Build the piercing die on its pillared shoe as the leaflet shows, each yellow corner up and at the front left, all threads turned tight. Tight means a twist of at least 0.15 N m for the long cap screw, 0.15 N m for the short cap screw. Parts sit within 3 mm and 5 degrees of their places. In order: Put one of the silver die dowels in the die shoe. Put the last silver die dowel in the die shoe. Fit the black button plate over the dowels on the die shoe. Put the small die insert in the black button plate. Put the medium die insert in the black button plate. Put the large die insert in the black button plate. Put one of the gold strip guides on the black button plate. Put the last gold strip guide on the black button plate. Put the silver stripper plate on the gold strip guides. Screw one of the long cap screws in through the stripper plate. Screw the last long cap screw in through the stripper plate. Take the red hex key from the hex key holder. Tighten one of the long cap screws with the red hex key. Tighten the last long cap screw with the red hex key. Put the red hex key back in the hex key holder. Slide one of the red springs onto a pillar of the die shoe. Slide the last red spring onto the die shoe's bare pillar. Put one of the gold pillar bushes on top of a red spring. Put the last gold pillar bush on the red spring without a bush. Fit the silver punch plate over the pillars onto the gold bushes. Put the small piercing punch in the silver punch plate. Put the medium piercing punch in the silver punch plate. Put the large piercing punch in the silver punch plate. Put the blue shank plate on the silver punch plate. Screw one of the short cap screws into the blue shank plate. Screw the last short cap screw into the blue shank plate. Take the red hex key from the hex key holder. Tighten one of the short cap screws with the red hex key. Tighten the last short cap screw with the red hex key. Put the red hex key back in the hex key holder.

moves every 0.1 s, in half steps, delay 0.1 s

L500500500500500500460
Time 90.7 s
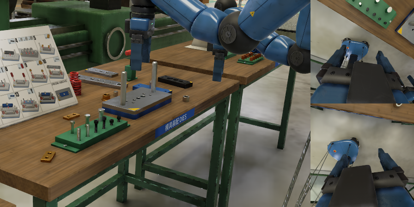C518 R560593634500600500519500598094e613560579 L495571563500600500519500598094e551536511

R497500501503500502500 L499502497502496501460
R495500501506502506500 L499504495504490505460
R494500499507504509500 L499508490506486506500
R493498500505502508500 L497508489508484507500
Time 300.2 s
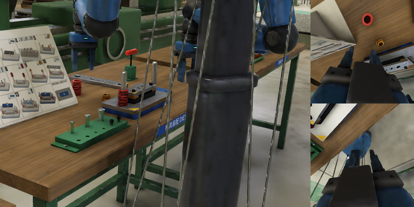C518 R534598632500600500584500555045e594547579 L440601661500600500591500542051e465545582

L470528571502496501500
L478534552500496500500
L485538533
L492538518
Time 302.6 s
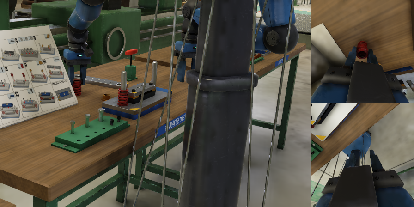C518 R534598632500600500584500555045e594547579 L433620677499600500590500544036e455525610

hold
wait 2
L500488500
L502474501
L509456501
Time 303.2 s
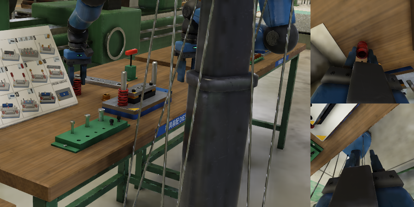C518 R534598632500600500584500555045e594547579 L433620677499600500590500544036e456526608

L520438498500504500500
L539430497498508499500
L559430498498512499500
L580434498500516500500
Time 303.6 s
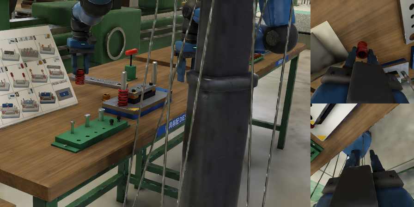C518 R534598632500600500584500555045e594547579 L438607677500600500591500542036e460533602

L596438499500520500500
L603440498498522499500
L605442499498522499500
L606442497500522500500
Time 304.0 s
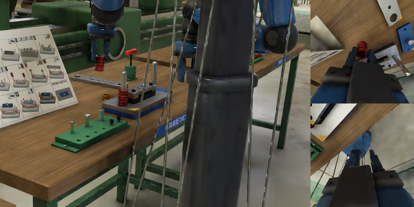C518 R534598632500600500584500555045e594547579 L457593677499600500596501529036e469538598

L608444498500522500500
L609446499498522499500
L608448498498522499500
L603458498500522500500
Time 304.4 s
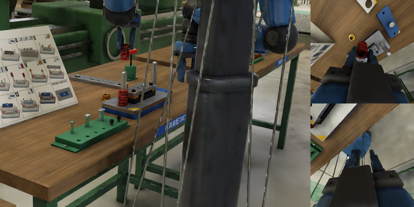C518 R534598632500600500584500555045e594547579 L481581676499600500599501512036e478538598

L596472499501520498500
L577494499499518497500
L558510500498514499500
L536522498
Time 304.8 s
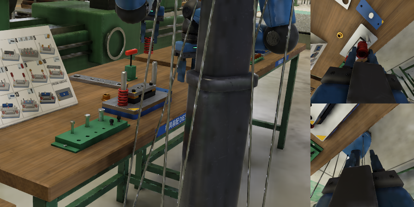C518 R535598632500600500584500555045e594547579 L501575676500600500600500497036e486535600

L519526500
L507520500
L501510498
L498504499
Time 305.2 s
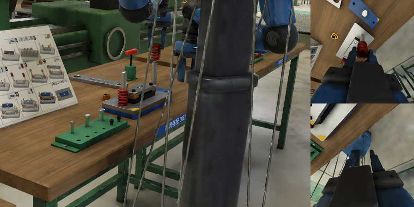C518 R534598632500600500584500555045e594547579 L507580676500600500600500494036e488535600

L500502500
hold
L500498500500502500500
L500498500
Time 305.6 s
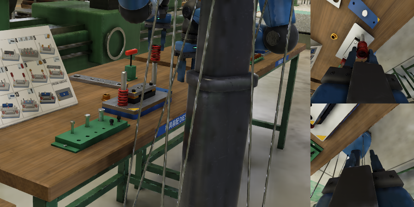C518 R534598632500600500584500555045e594547579 L507581676500600500600500494036e488535600

hold
hold
L500508500
L498518499
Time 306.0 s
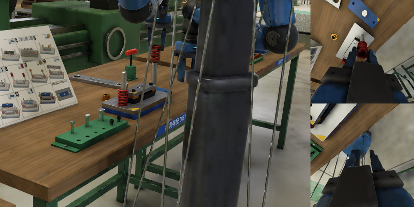C518 R534598632500600500584500555045e594547579 L507581676500600500600500493036e488535600

L498524499
L499530502
L500546500
L500560500
